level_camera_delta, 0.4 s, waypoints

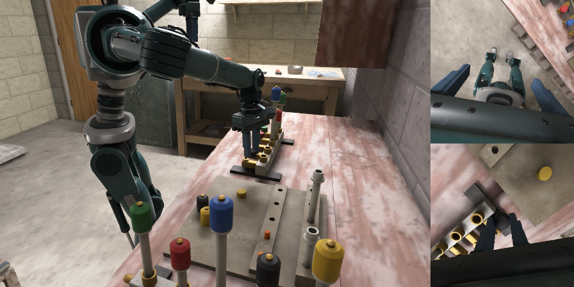R 107 362 766, 6 100 -6, -75 0 -67, 25. L -89 69 1168, 0 100 0, 25 0 -97, 110. Base. Camera 458, 0 40 92, 100 0 0

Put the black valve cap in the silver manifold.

R511493595500517500475 L500500500 B500500500
